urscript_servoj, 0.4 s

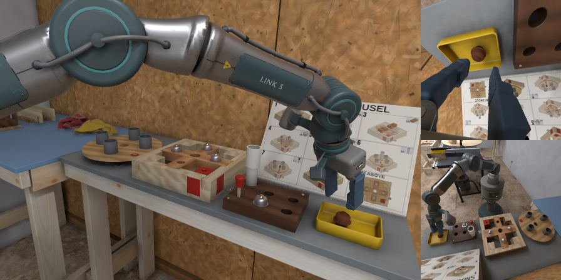R joints 39 59 49 20 48 -25, 723 -487 906, 48 -7 -87, 38 91 14, 42. Torso joints 101. Camera 102 -562 1182, 79 55 -28, 58 -82 4
servoj([0.6871, 1.0268, 0.8540, 0.3492, 0.8410, -0.4331])
rq_move(136)
set_torso([0.101])

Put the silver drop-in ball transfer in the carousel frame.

servoj([0.5915, 0.7274, 1.3766, 0.2325, 0.5567, -0.1344])
